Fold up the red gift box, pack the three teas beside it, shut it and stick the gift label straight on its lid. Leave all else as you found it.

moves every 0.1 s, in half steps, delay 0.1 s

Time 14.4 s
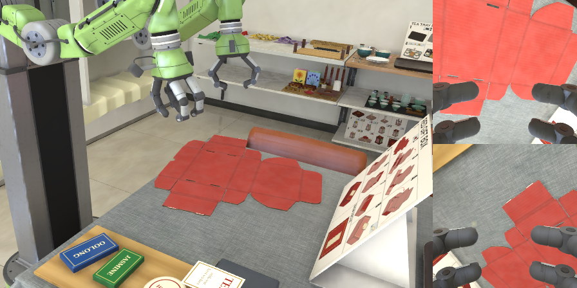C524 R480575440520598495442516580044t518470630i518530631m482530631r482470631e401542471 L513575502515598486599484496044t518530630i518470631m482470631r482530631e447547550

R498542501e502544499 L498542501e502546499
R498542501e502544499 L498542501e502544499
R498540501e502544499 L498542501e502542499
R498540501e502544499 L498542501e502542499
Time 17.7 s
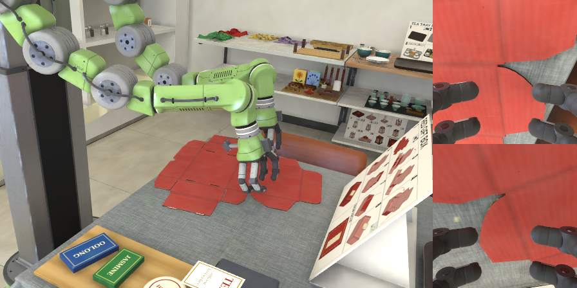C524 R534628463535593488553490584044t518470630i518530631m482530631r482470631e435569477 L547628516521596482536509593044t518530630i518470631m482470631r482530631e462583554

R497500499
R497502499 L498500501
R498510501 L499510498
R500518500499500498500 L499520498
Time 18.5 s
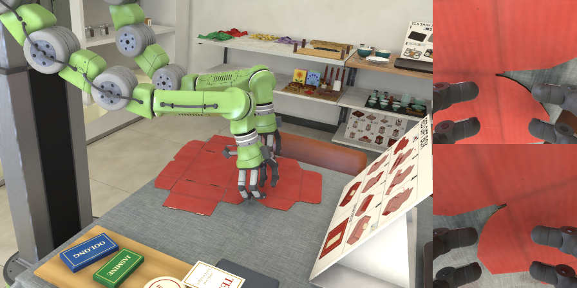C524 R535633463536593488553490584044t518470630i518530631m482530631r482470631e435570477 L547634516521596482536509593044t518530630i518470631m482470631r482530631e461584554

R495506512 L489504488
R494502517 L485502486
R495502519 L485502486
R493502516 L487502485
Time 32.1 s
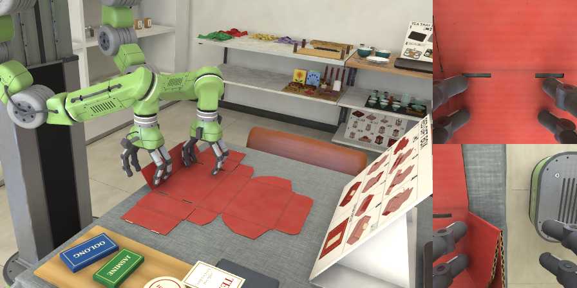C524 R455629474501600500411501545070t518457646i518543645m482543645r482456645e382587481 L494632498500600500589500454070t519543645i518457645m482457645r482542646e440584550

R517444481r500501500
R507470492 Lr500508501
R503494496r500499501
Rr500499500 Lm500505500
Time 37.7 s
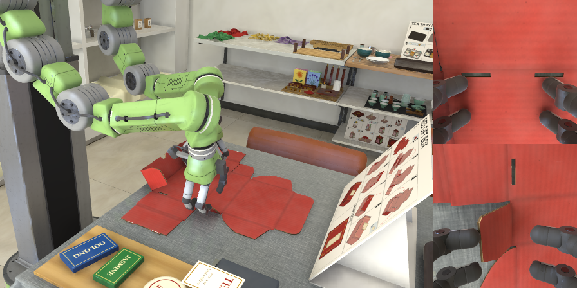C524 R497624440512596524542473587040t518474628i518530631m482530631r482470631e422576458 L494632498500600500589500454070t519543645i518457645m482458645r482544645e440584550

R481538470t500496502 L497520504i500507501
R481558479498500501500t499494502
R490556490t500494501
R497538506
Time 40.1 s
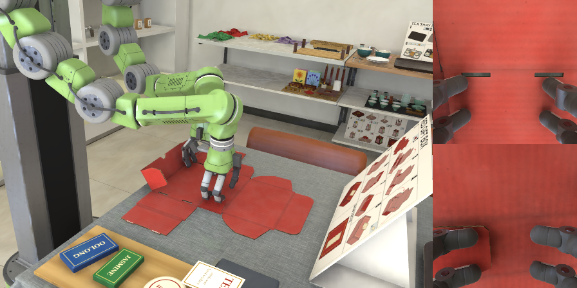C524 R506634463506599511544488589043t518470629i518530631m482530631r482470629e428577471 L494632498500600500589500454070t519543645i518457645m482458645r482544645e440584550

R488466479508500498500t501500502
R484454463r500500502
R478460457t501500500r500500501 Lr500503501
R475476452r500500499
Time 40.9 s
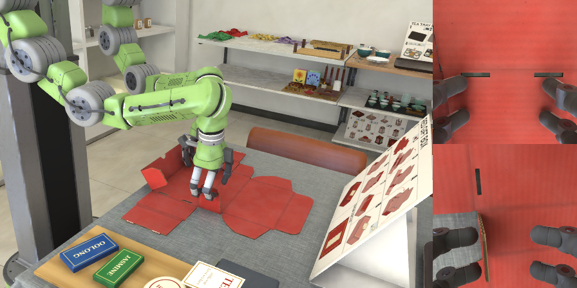C524 R500623451507599514544484589044t518470631i518530631m482530631r482470631e424577465 L494632497500600500589500454070t519543645i518456645m482456645r482543645e440584550

R499446510 Lm500498501
R499466507 Li500510501r500502501
hold
R500500500
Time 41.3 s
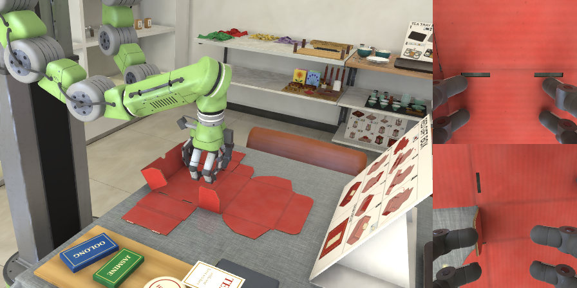C524 R499613452507599514544484589043t518470630i518530631m482530631r482470631e425573466 L494632497500600500589500454070t519543645i518457645m482457645r482544645e440584550

hold
R498500501500496500500t500498501i500503500m500502500r500498500 Li500510500
R486498512495478498500t500494506i500508508m500507508r500492508
R472496523489456497500t500490512i500513515m500513515r500487515
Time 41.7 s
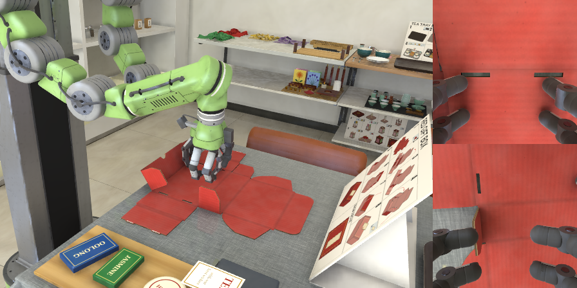C524 R499613452507599514543485589044t518470630i518530631m482531631r482470631e425573466 L494632497500600500589500454070t519543645i518457645m482457645r482543645e440584550

R460496531486442496500t500483514i500517514m500516514r500483514
R458496535485436497500t501481510i500517508m500517508r500483508
R458496535483434498500t501481505i500517503m500517503r500483503 Lm500499500
R458494535483434498500t500486501i500514501m500514501r500486501
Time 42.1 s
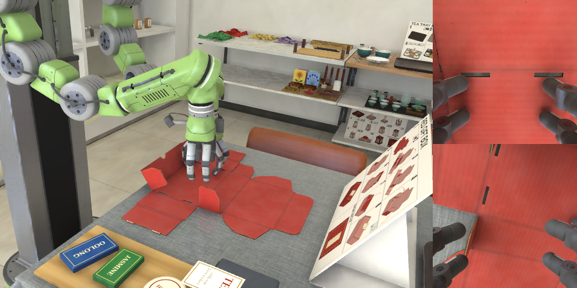C524 R492612458506600507506493600080t518452646i518549646m482549646r482451646e418575471 L494632497500600499589500454069t519543645i518457645m482457645r482544645e440584550

R455496534485434497500t500491500i500509500m500509500 Lr500501501
R453498535486434499500e441498526 Le494510506
R449500536488432500500
R444502536491432500500
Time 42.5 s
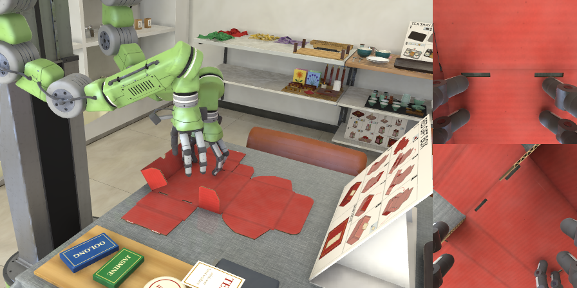C524 R484611464507600499465504594108t518438647i518562647m482562647r482438647e407576477 L494632498500600499589500454069t519543645i518457645m482457645r482544645e440584550

R441506533491434500500 Li500508501
R440510532493434504500 Lr500500501
R448526527498444508500 Lm500499501
R462546522502456512500
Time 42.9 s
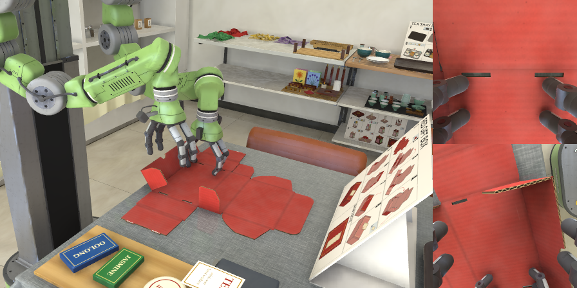C524 R470611472509599495421510561109t519437647i518562647m482562647r482438647e393577480 L494632498500600500589500454069t519543645i518458645m482457645r482544645e440584550

R479562512506476515500
R495570503509492516500 Lr500499501
R515562494508500514500 Li500507501
R527550487506500510500
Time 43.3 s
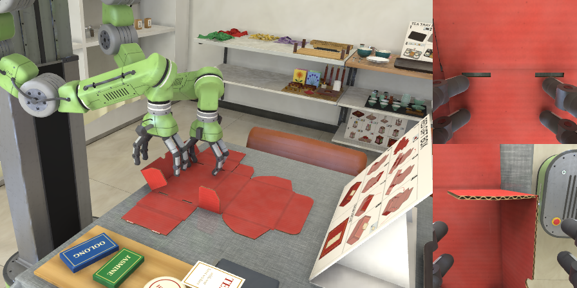C524 R464623475500600500410501543109t519437647i518562647m482562647r482438647e390579481 L494632498500600500589500454069t519543645i518458645m482457645r482544645e440584550

R536530482503500505500 Lr500499501
R538518481
R534516483 Li500507500
R525522488 L497516504
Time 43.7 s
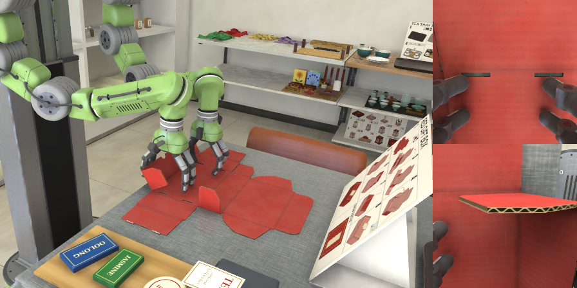C524 R471630472495600503410494543110t519437647i518563647m482563647r482438647e399580479 L494632498500600500589500454069t519543645i518458645m482457645r482544645e440584550

R515524494 L502486503499498494500r500498500
R503528498 L505450502496498489500i500506500
R497528499r500494500 L510406501491496484500i500498500m500499500r500499500
Ri500499500r500492500 L502392512491496484500i500494500m500500499
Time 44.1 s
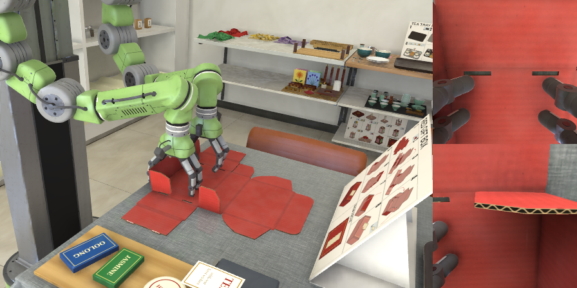C524 R475632470498600502410497544110t519437647i518564647m482563647r482443647e401581478 L495628498504600498589496454063t519543645i518463645m482456646r482543646e439583551

Rm500499500r500491500 L478418547493496488500m500501499r500501500
Rt500499499r500490499 L451458580498498492500i500496500
Ri500498500r500488499 L435484601500500496500
Rm500499500r500487499 L434496606501500497500
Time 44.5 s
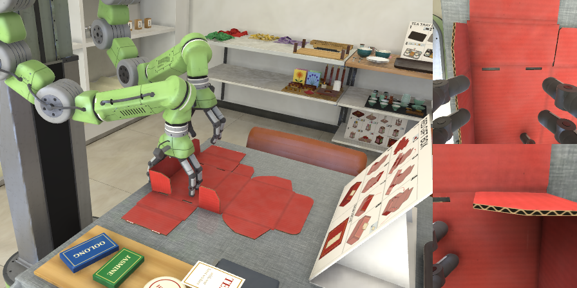C524 R475632470499600502410499543110t519437647i518564646m482564646r482443647e400581479 L490611507514599493589485457069t519543645i518458645m482457645r482543646e431581559

Rr500486499 L433508604499500498500
Rm500499500r500486499 L435522596498500497500
Ri500499501r500485498 L446550572496500489500
Rr500488498 L458574544495498482500
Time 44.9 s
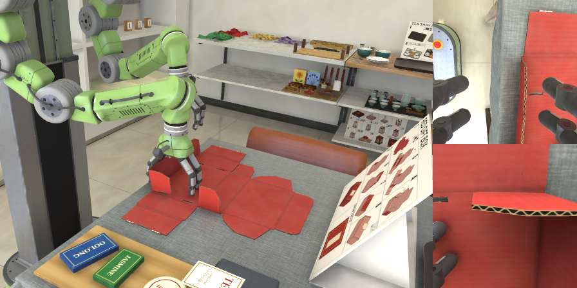C524 R474632470500600502410499543110t519436646i518563646m482563646r482442647e400581479 L477611526517598491588481457069t519543645i518458645m482457645r482543646e410583577

Rt500501501i500499501 L468578525493498483500
Rr500493499 L477564515494500485500
Rr500503500 L489538509495500491500
Rr500509502 L497514502498500497500
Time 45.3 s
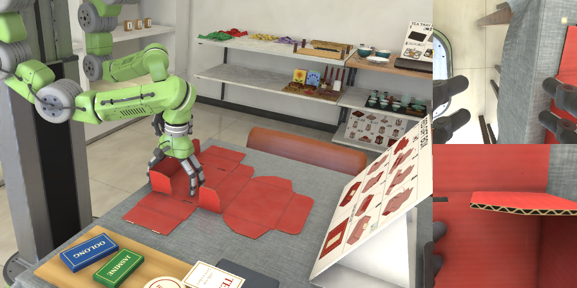C524 R475633470499600501410499543111t519437646i518564646m482563646r482427645e400581479 L469626535529595486585468459069t519543645i518457645m482457645r482543646e393585591

Rt500503501i500494501m500494501r500507503
Rt500507502i500489502m500489502r500510504
Rr500508503
Rt500506501
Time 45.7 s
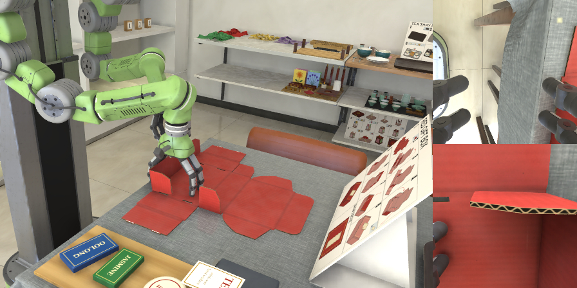C524 R475632470499600500410499543106t518438647i518560647m482559647r482433647e400581479 L468627536531594485585466459069t519543645i518457645m482457645r482543646e391585593

L503502498
Rt500504500i500499500m500499500r500505501 L505502497
Rt500502500i500502500m500501500r500503501 L505502497
Rt500501501i500503500m500503500r500501501
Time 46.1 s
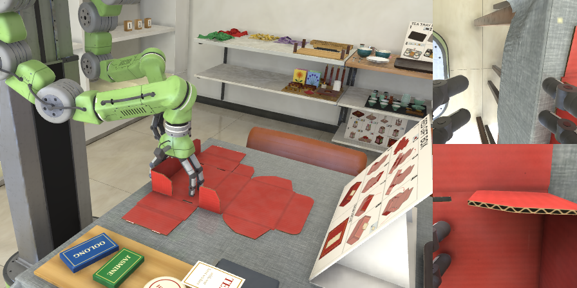C524 R475632470500600501410499543099t518440647i518554648m482553648r482434647e400581479 L468628536531594485585466459069t519543645i518457645m482457645r482543646e391585593

Rt500500501i500504500m500504500r500500501
Ri500503499m500504499
Rt500499500i500503499m500503499r500499500
hold
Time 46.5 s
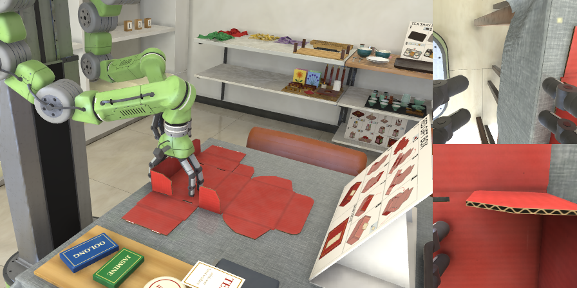C524 R475632470500600501410500543104t518439647i518559648m482557648r482433647e400582479 L468628536531594485585466459069t519543645i518457645m482457645r482543646e392585592

Rm500502500
Ri500501500
L503508498
Ri500501500r500499500 L505522497
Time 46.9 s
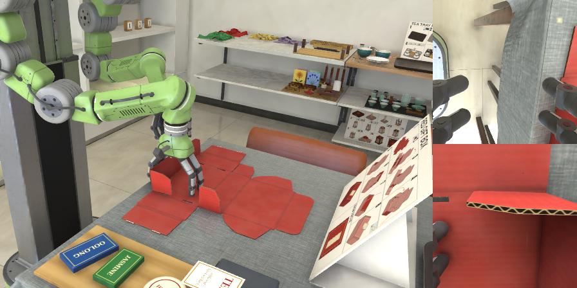C524 R475633470500600500410500543107t518438647i518561647m482560647r482433647e400582479 L469628535531594485585466459069t519543645i518457645m482457645r482543646e392585592

L507536496
L509542495
Rt500501500i500498500m500498500r500501500 L513536495
Rt500502501i500497501m500497501r500503501 L525518488501500502500
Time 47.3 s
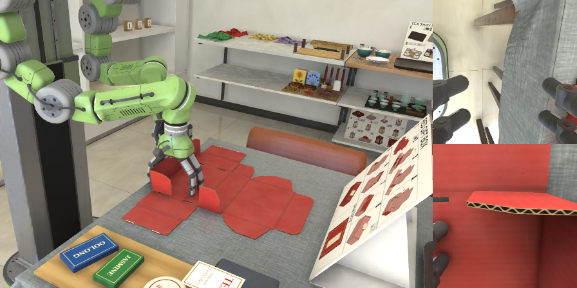C524 R475633470500600500410500543108t518438647i518561647m482561647r482433647e400582479 L470635535531594485585466459069t519543645i518457645m482457645r482543646e392586592

Rt500503500i500496500m500496500 L533502481503500505500
Ri500498500m500497500 L538492478506500510500
Rm500499500r500502501 L543488478511500519500
Rt500501501i500501500m500501500r500501501 L549484477513500527500
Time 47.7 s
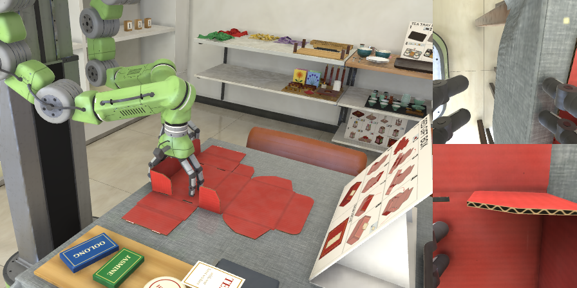C524 R475633470500600501410500543104t518439646i518559647m482557647r482433647e400582479 L476635532526596488586472458069t519543645i518457645m482457645r482543646e398589586

L552480471516500532500
Rt500500501i500502500m500503500r500501500 L550480458516500532500
Ri500502500m500503500 L541482447513498527500
L525488438
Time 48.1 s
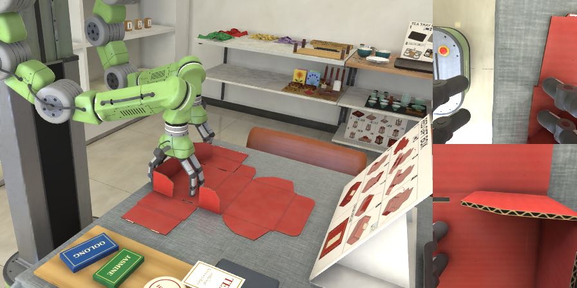C524 R475633470500600500410500543106t518438647i518560647m482559647r482432647e400582479 L485632525504600498590495457069t519543645i518457645m482457645r482542646e419590570

L506494437503500505500
Rt500499500 L487496441r500501499
Rm500501500 L473498448
Ri500501500 L463500459r500502499
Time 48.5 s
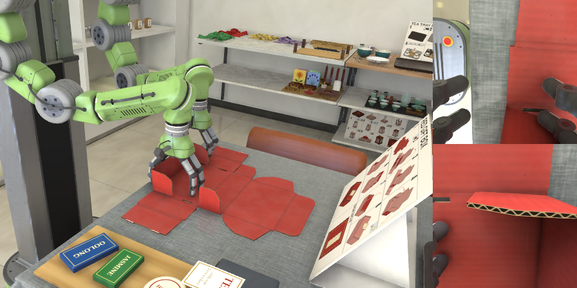C524 R475633470500600500410500543107t518438646i518561647m482561647r482432646e400582479 L485630513500600501590500457069t519543645i518457645m482457645r482542645e429588561

Rt500502501i500499500m500498500 L457502469
L457504481r500501500
Ri500498500m500497500 L460504490
L469504497r500499501
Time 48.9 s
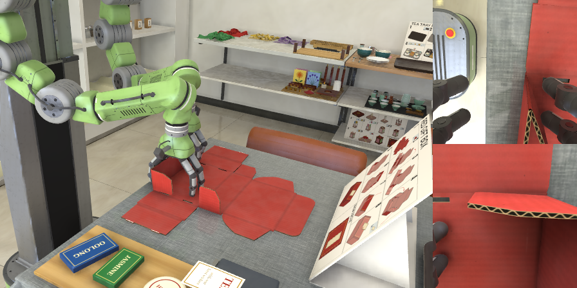C524 R475633470500600500410500543107t518438646i518560647m482559647r482432646e400582479 L477631508500600500590500457069t519543645i518457645m482457645r482545645e427589561

L478504501r500498501
L488504500r500497501
L500498500r500494500
L518482499r500493500
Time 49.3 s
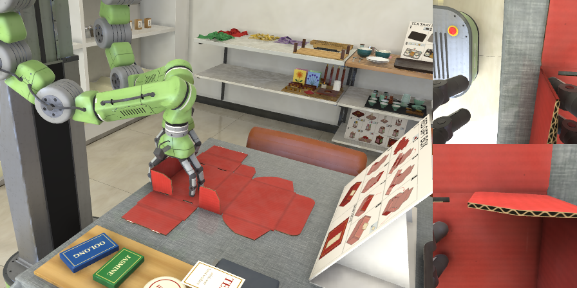C524 R475633470500600500410500543106t518438646i518560647m482559647r482432646e400582479 L473631508501600500590499457071t519545645i518457645m482457645r482548645e425589564

L532460500r500492500
L536440498r500494500
L526440497r500496500
L515464498
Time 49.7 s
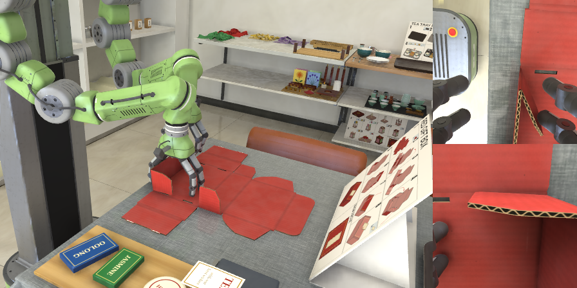C524 R475633470500600500410500543106t518438646i518560647m482559647r482432646e400582479 L479622508500600500590500457070t519543645i518457645m482457645r482541645e428585560

hold
Lr500501500
Le494488506
hold
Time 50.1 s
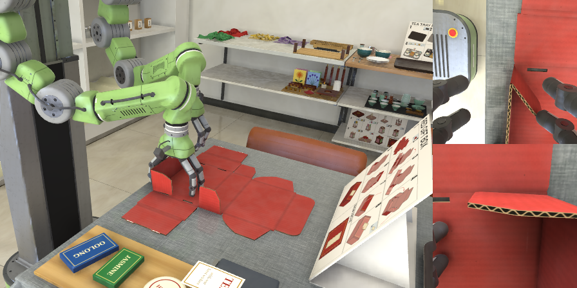C524 R475633470500600500410500543106t518438646i518560647m482559647r482432646e400582479 L480619508500600500590500457070t519543645i518457645m482457645r482541645e429582559

Lr500501500
Lr500501500
Re511500496 L509492500495486498500t500496495i500504494m500504494r500501500e497492506
L533470502480450493500t500492490i500510486m500510486e497494511
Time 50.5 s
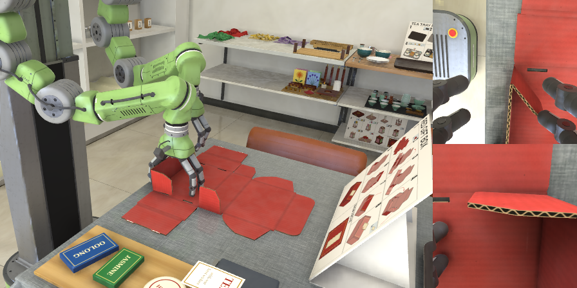C524 R475633470500600500410500543106t518438646i518560647m482559647r482432646e400582479 L480619508500600500591500458069t519543645i518458645m482457645r482542645e429581559

L563460506473416492500t500488487i500511486m500512487e508502507
Re511494496 L591474506475400505500t500488494i500505501m500506501r500490497
L609494503481394515500t500504504i500497502m500497502r500499498
L618510498484394520500t500504502i500502497m500501497r500495491
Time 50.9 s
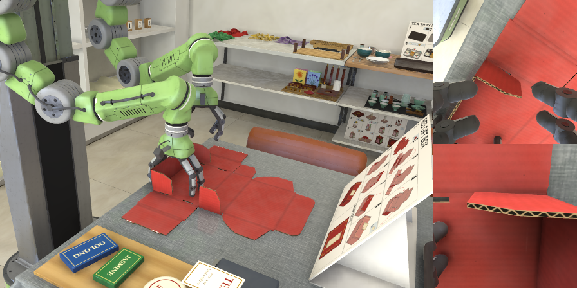C524 R475633470500600500410500543106t518438646i518560647m482559647r482432646e400582479 L494613509505599485599498517046t519529634i518467636m482468636r482538644e432581560

L613526494488400520500t500504498i500501493m500501493r500494487
L601546487497418520500t500497493i500502495m500502495r500492488
L584562478505438520500t500496495i500501498m500501498r500497493
L569566475508452518500r500499498
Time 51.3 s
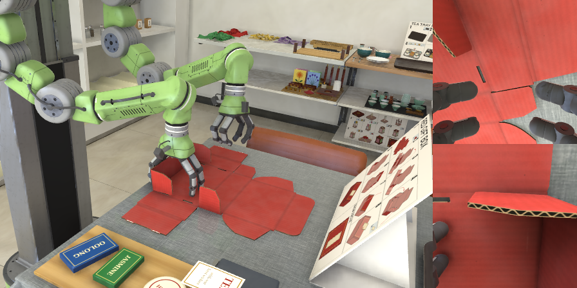C524 R475633470500600500410500543106t518438646i518560647m482559647r482433646e400581479 L516620507500598482567513573048t519533632i518469631m482469631r482531631e450583553

L554558479506462515500i500501500m500501500
L541544484505472509500t500498501i500505499m500505499r500495499
L528530489503482505500t500492499i500516494m500516494r500483494
L512516493501492502500t500499499i500499500m500499500r500500501
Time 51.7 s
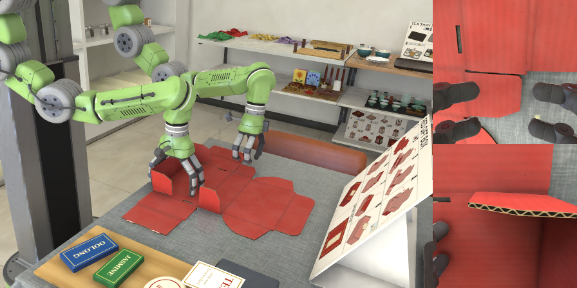C524 R475633470500600500410500543105t518439646i518560647m482559647r482433646e400581479 L527630503493599486544516588042t519530631i518472630m482472630r482528630e463580547

L501506497500498500500t500501499r500505501
Li500491503m500491503r500509503
hold
hold
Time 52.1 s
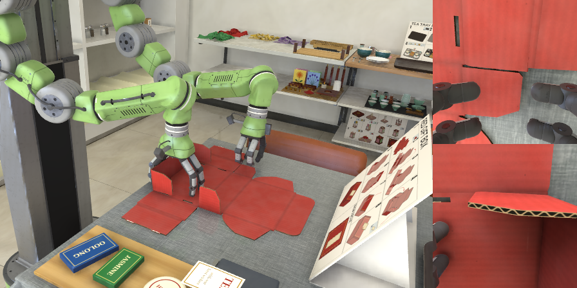C524 R475633470500600500410500543105t518439646i518560647m482559647r482433646e400581479 L528632503493599486542516589043t519529630i518471630m482471630r482529630e465579546

hold
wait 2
L501518493503502498500
L502532487507504496500
L501526486
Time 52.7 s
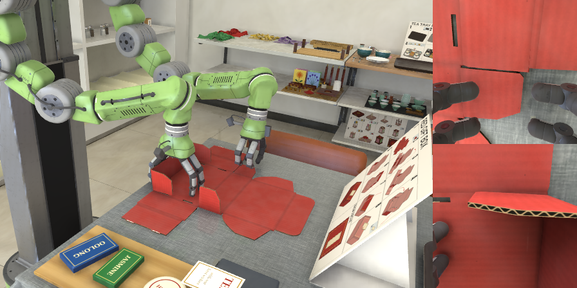C524 R475633470500600500410500543105t518439646i518560647m482559647r482433646e400581479 L528634502494599487544514589043t519530630i518470630m482470630r482530631e464579546

L499512487
L496504489
L494502490
L495502491
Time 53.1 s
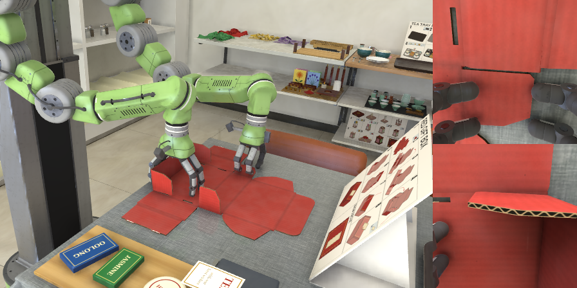C524 R475633470500600500410500543105t518439646i518560647m482559647r482433646e400581479 L528636500495599489544512589044t519530630i518470630m482470630r482530630e465579544

Lt499501502i500501500m500501500r500499500
L497500495497500502500t500497500i500506498m500506498r500494498
L497496495493500504500
L498492497490500506500t500496500
